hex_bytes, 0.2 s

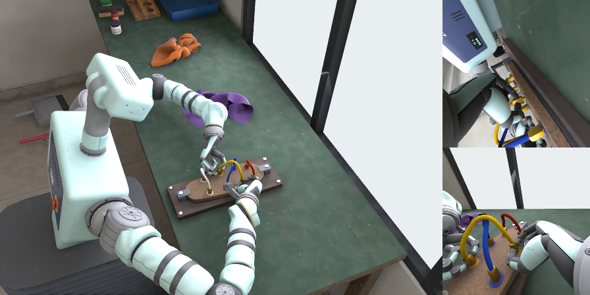R 65 1034 798, -43 55 72, 86 -1 52, 2, tips 16 28 91, 16 48 92, 6 37 53. L -4 1027 826, 56 42 -72, 79 0 61, 1, tips 11 -28 91, 15 -47 93, 5 -38 53. Base. Camera 1084, 0 74 67, 100 0 0

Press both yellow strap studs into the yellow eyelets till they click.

7DA7FD816800800800FFF80080080080080080080080080082780780A800800800FFF800800800800800800800800800800800800
